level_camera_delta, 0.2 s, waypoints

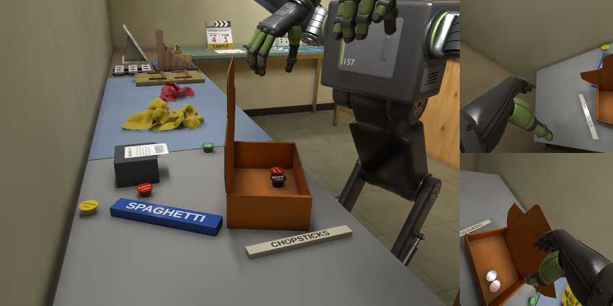R 102 140 782, -9 99 9, -85 -3 -53, 65, tips 15 7 124, 21 86 125, 4 87 126, -12 87 121, -28 89 109. L 189 35 497, 0 100 0, 78 0 62, 96, tips 15 12 123, 21 -106 124, 4 -106 125, -13 -107 122, -28 -104 102. Base. Camera 454, 0 41 91, 100 0 0

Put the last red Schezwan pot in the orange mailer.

R465462487501494502500t500500500i500500500r500500501l500501500 L500500500 B500500500
